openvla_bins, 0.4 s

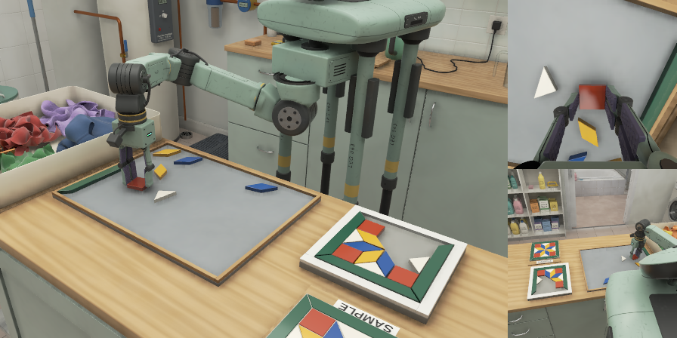R -281 20 1133, -1 89 45, -92 -19 34, 43. Base. Camera 576, 1 -89 -46

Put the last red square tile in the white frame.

160 114 107 129 131 129 83 128 128 128
